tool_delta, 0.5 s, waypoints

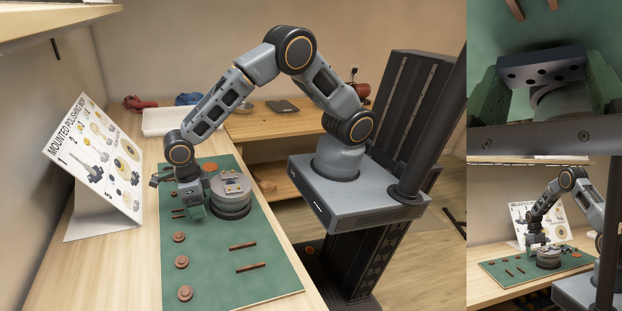R -85 477 513, 21 98 2, -11 0 99, 72. Base. Camera 526, 1 52 85, 100 -2 0

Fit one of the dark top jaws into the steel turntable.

R459517418490500452490 B500500500
